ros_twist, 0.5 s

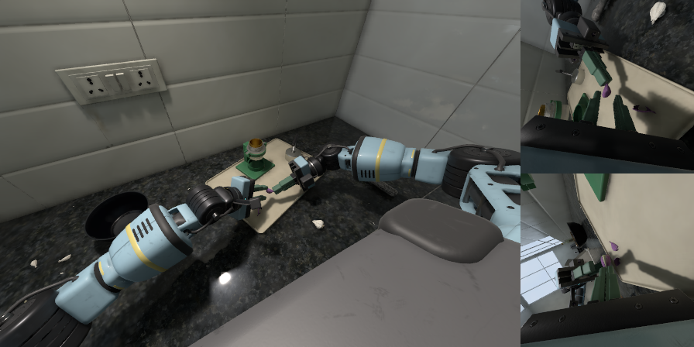R 479 -258 62, 8 92 -38, -17 -37 -92, 0. L 485 -208 67, 23 -83 -51, -42 39 -82, 24. Base. Head -27 45. Camera 167 -37 515, 63 -32 -71, -46 -89 0

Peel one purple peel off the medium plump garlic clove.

right_twist: {linear: {x: 0.000, y: 0.000, z: 0.000}, angular: {x: 0.00, y: 0.00, z: 0.00}}
right_gripper: {position: 0.000}
left_twist: {linear: {x: 0.009, y: -0.012, z: -0.002}, angular: {x: 0.31, y: 0.14, z: -0.10}}
left_gripper: {position: 0.024}
cmd_vel: {linear: {x: 0.000, y: 0.000}, angular: {z: 0.000}}
head: {pan: 0.00, tilt: 0.00}
